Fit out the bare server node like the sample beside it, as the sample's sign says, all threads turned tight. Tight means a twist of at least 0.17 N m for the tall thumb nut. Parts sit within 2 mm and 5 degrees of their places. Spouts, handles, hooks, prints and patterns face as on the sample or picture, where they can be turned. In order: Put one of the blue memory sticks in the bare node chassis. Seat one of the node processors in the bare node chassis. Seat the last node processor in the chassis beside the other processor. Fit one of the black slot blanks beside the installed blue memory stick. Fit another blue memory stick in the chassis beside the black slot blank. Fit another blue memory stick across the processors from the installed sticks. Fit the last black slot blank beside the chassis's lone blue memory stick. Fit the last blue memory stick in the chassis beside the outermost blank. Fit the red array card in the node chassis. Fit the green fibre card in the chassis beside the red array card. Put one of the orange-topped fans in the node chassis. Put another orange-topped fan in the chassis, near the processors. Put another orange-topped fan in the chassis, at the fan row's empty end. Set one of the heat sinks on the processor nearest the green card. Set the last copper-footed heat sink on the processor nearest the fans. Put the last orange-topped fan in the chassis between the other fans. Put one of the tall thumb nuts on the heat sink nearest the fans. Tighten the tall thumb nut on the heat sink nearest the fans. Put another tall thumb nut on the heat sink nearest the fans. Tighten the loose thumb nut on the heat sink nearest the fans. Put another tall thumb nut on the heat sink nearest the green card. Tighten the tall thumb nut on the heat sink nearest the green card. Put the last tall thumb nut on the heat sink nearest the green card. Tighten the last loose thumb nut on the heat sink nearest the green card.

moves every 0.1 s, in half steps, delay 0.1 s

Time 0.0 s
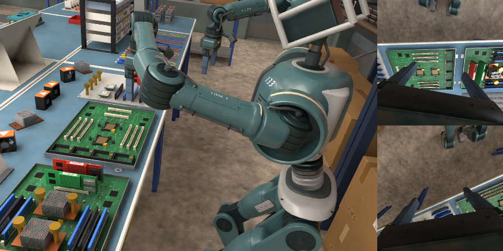C530 R534612560499600500466500406110e605542578 L473611481500600500466500406110e493571411

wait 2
R501498506500502500500
R502494514499506502500
R505492524499512504500
R509488531498516506500
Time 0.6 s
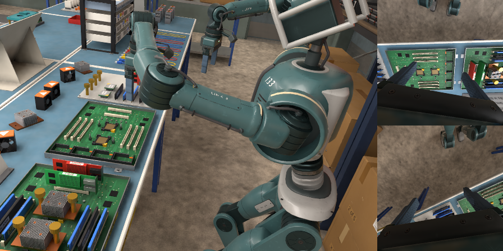C530 R534611563498600500462499408110e607543579 L473611481500600500466500406110e493571411

R512486538497520508500
R514486545496524509500
R518488550496528509500
R521490553493530510500
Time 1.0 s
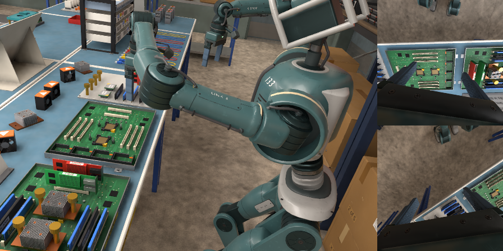C530 R537608571492600498448494415110e614547581 L473611481500600500466500406110e493571411

R524492555490532510500e548554523
R526498556489534509500
R526508553484534508500
R523516547481534509500
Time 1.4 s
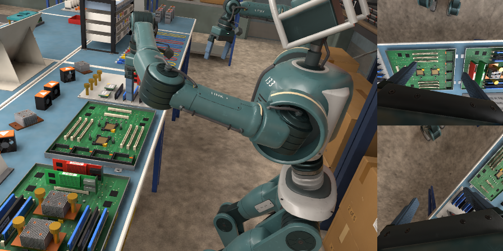C530 R542607583483598492430483431110e625558585 L473611481500600500466500406110e493571411

R521524540480532507500e530586520
R514530532476530505500e519592519
R502538521475528504500e503594517
R491544509474526501500e488594516
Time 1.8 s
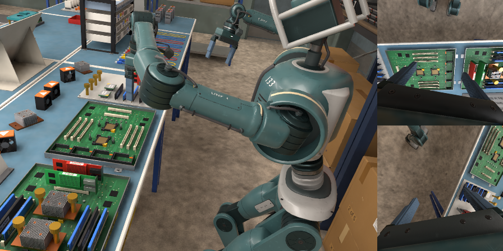C530 R546613591475595480417468454110e632576590 L473611481500600500466500406110e493571411

R479548495473520500500e473596513
R466548482472514497500e457598508
R451542469474510496500
R437536454478506493500
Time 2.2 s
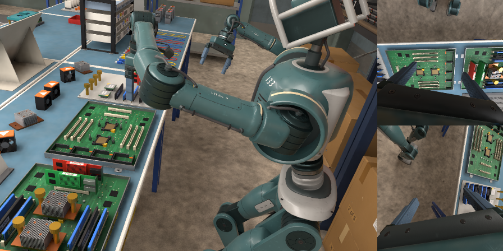C530 R540623589472589464412461473110e626598592 L473611481500600500466500406110e493571411

R428528440481500491500
R422516431484496491500
R419508431491494489500e395530488
R424504442498498486500e402504488
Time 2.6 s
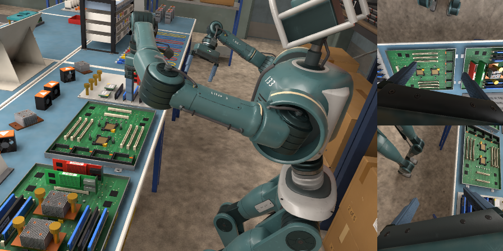C530 R523628575479585452409465478110e606614591 L473611481500600500466500406110e493571411

R433502463503502485500e418484490
R443504483507506483500e436470493
R451504499512510484500e445462494
R457502508516512485500e455460494
